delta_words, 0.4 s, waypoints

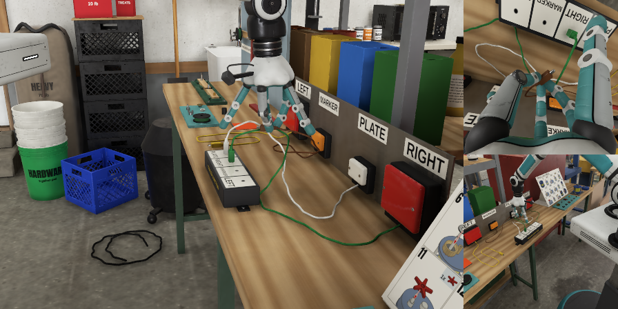R 85 276 973, 8 100 2, 40 -5 91, 9, tips 0 -12 147, 100 -32 140, 8 11 147, -7 11 147, -95 -31 143. Base. Camera 413, 0 34 94, 100 0 0

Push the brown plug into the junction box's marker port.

R left 2 down 54 near 32 tipnear 1 ccw 18 tipright 2 close 9t500516490i500500500m491488491r508487491l496499496 B500500500
